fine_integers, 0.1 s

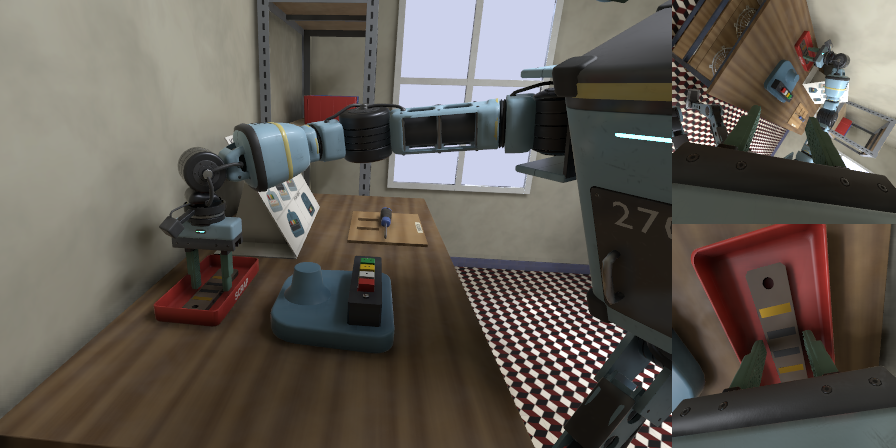R 629 -449 24, -1 1 -100, 87 -49 -1, 48. L 487 145 391, 6 -75 -66, 6 -66 75, 58. Base. Camera 682 260 364, -37 -88 -31, -93 38 2
62918,-44871,2440,-27077,-15774,45,4803,48750,14466,39096,22898,936,364,5795,0,0,0

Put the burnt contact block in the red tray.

62913,-44872,4865,-27083,-15772,42,4803,48734,14473,39105,22898,935,366,5795,2,6,0
